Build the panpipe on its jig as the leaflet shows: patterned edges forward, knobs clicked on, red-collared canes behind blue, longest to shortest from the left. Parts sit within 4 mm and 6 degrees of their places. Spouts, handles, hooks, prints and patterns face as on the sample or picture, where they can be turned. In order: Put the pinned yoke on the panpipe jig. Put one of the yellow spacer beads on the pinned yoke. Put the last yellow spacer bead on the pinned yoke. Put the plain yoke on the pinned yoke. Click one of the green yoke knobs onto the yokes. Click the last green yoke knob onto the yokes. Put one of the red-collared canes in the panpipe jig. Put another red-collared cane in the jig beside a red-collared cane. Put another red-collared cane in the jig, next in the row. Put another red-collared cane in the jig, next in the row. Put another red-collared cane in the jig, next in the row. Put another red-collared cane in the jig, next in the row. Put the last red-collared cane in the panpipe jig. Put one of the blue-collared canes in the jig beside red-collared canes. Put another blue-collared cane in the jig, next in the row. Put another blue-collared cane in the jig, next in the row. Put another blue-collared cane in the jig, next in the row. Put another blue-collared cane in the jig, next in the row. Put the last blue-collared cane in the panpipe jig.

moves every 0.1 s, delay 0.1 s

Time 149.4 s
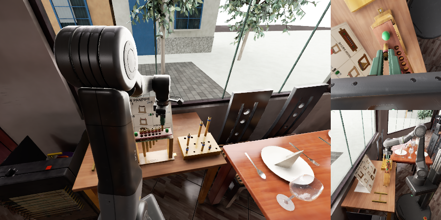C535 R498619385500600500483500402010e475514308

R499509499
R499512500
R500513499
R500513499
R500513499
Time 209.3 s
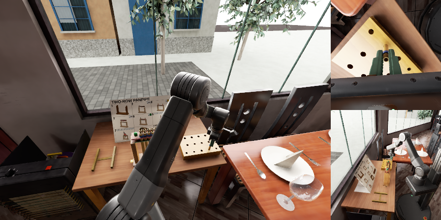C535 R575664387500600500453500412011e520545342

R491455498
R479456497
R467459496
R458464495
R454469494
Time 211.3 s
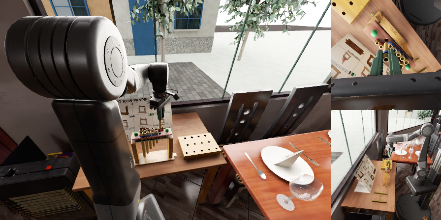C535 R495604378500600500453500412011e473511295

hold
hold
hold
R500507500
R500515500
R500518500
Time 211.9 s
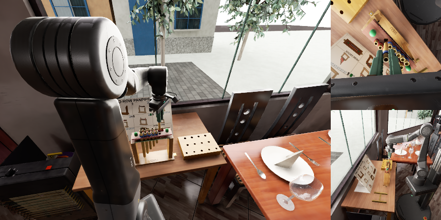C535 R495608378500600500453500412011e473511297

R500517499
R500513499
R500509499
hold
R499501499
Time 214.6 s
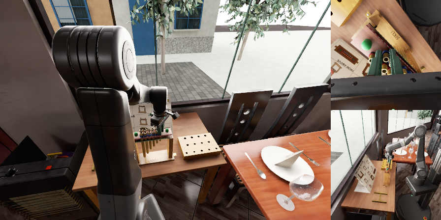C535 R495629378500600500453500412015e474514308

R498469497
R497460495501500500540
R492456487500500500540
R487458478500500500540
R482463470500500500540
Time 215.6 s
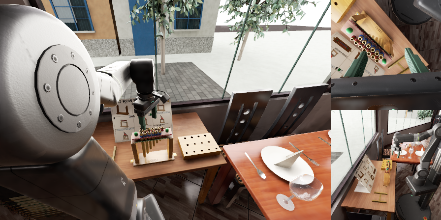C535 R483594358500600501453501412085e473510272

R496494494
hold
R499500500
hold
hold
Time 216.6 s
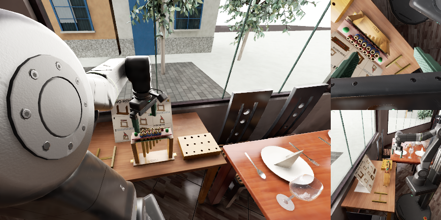C535 R481592356500600500453500412110e473510266

done
